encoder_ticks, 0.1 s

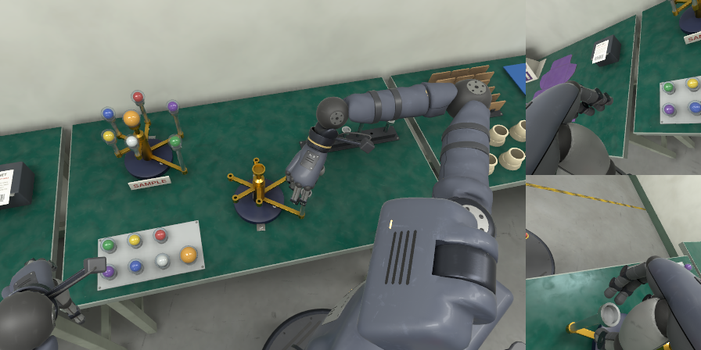R joints 97 64 -97 121 122 -64 -54, 376 -166 161, 0 -1 -100, -25 97 0, 37, tips 15 21 124, 24 73 126, 6 73 125, -10 41 63, -22 40 58. L joints 62 73 -25 115 76 -97 31, 474 381 311, 0 0 -100, -100 0 0, 96, tips 15 12 123, 21 -106 124, 4 -106 125, -13 -107 122, -28 -104 102. Torso joints 649. Base. Camera 98 242 1008, 39 -36 -85, -67 -74 1
3152,2774,947,3429,3431,1316,1430,37,15,21,124,24,73,126,6,73,125,-10,41,63,-22,40,58,2752,2882,1760,3354,2917,947,2402,96,15,12,123,21,-106,124,4,-106,125,-13,-107,122,-28,-104,102,649,0,0,2048

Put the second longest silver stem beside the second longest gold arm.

3152,2774,947,3429,3431,1316,1431,37,15,21,124,24,73,126,6,73,125,-10,41,65,-21,40,59,2752,2881,1760,3354,2917,947,2402,96,15,12,123,21,-106,124,4,-106,125,-13,-107,122,-28,-104,102,649,0,0,2048
